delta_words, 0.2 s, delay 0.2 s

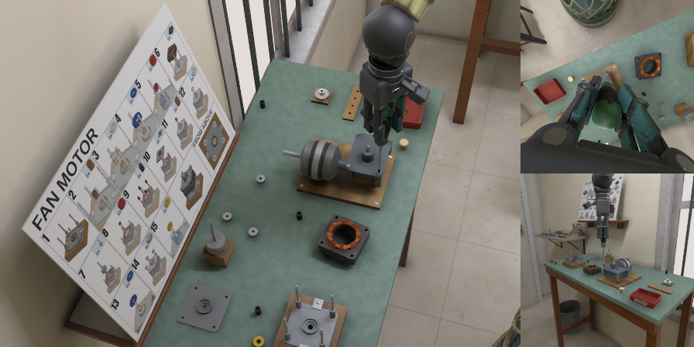R 137 1034 861, 1 100 -1, -85 0 -53, 31. Camera 1278, -8 80 59, 100 9 0

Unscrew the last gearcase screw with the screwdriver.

R right 1 down 1 away 2 ccw 34 close 11
